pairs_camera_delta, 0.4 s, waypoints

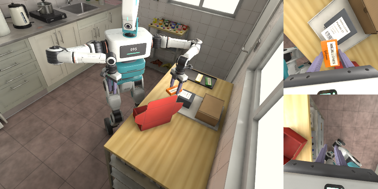R -204 -25 1119, -9 72 69, -80 -46 38, 32. L 250 -36 1234, -8 72 69, 53 62 -58, 62. Base. Camera 932, 8 -72 -69

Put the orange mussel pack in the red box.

R: position x=+0 y=+0 z=+0 rotation rx=+0.1 ry=+0.1 rz=+0.0 | L: position x=-106 y=+87 z=-88 rotation rx=-1.1 ry=+5.7 rz=+5.4 grip=-2 | base forward=+0 left=+0 turn_left=+0.0
